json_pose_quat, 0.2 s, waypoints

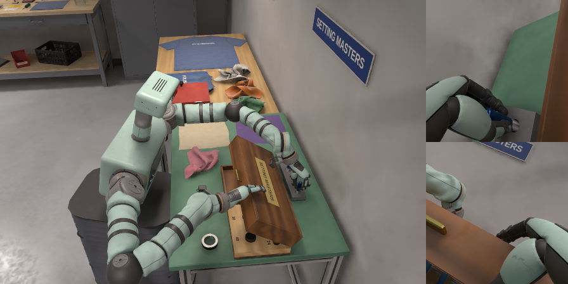R 517 -144 1012, 44 55 -71, 76 20 62, 81, tips 13 -7 103, 18 88 105, 3 90 105. L 698 38 903, 0 0 -100, -93 37 0, 7, tips 13 -30 104, 18 -49 105, 4 -51 105. Base. Camera 539 -955 1847, -14 79 -60, 99 16 -2
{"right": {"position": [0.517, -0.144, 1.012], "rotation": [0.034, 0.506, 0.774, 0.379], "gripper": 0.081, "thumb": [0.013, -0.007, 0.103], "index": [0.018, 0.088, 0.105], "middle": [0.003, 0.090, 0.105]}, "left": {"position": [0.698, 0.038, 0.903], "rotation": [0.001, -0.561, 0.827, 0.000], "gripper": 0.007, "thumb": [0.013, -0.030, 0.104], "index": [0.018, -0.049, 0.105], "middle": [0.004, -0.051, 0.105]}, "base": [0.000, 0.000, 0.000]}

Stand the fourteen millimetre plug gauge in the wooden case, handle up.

{"right": {"position": [0.517, -0.144, 1.013], "rotation": [0.034, 0.506, 0.774, 0.378], "thumb": [0.014, -0.005, 0.104], "index": [0.018, 0.089, 0.104]}, "left": {"position": [0.697, 0.038, 0.902], "gripper": 0.000, "thumb": [0.015, -0.046, 0.098], "index": [0.017, -0.039, 0.101], "middle": [0.004, -0.045, 0.102]}}
